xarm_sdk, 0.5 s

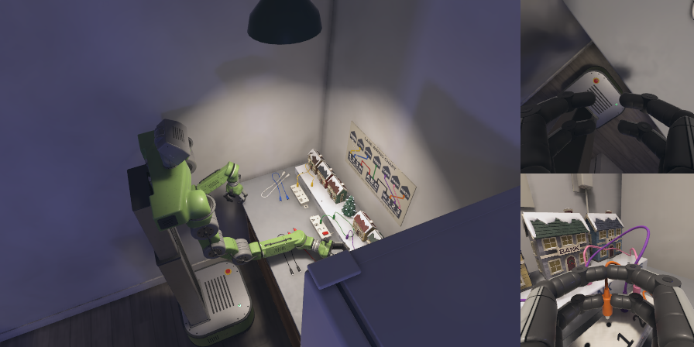R 684 -401 91, 71 -71 -4, -71 -71 0, 0, tips 18 -6 132, 18 5 132, -18 10 130, -18 -12 130. L 302 189 52, 0 0 -100, 77 -64 -1, 25, tips 18 20 131, 18 -21 131, -18 -21 131, -18 21 130. Base. Camera 78 -1061 1532, 21 67 -71, 93 -36 -7
right.set_servo_cartesian([684.3, -401.3, 90.9, -178.3, -87.7, -46.7])
right.set_gripper_position(0)
right.move_thumb(18.1, -5.8, 131.6)
right.move_index(18.4, 5.4, 132.1)
right.move_middle(-18.4, 10.2, 129.8)
right.move_ring(-18.4, -11.6, 129.8)
left.set_servo_cartesian([302.3, 189.3, 52.3, -179.6, -0.1, 50.4])
left.set_gripper_position(167)
left.move_thumb(18.1, 20.2, 130.5)
left.move_index(18.4, -20.5, 130.7)
left.move_middle(-18.4, -20.7, 130.5)
left.move_ring(-18.4, 20.8, 130.3)
base.move(0.0, 0.0, 0.0)

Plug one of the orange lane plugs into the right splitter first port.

right.set_servo_cartesian([681.6, -399.9, 66.0, -191.6, -87.7, -33.4])
right.move_thumb(18.7, 14.3, 113.2)
right.move_index(18.4, -25.0, 104.5)
right.move_middle(-18.4, -17.1, 107.8)
right.move_ring(-18.4, 16.2, 108.3)
left.set_servo_cartesian([302.2, 189.2, 52.4, -179.7, 0.0, 50.4])
left.set_gripper_position(170)
left.move_index(18.4, -20.7, 130.8)
left.move_middle(-18.4, -21.1, 130.4)
left.move_ring(-18.4, 21.1, 130.2)
base.move(0.0, 0.1, 0.0)
